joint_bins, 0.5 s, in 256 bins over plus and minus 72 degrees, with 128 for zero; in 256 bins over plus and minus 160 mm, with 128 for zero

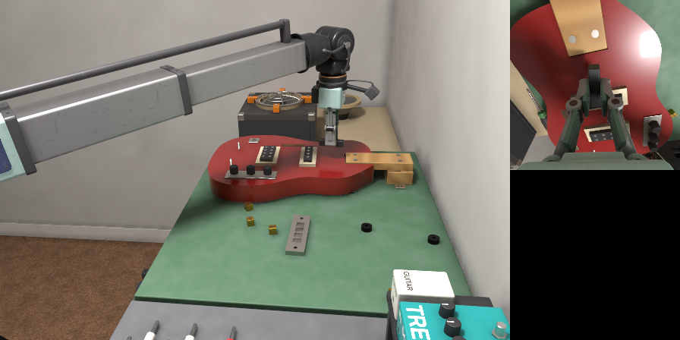R joints 47 94 256 260 0 -94 53, 713 -713 106, 0 -1 -100, -99 17 0, 13. Torso joints 621. Base. Camera -322 -708 526, 88 16 -44, 16 -99 -5

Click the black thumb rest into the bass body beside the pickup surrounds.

118 127 125 125 128 129 125 0 128 128 128 128
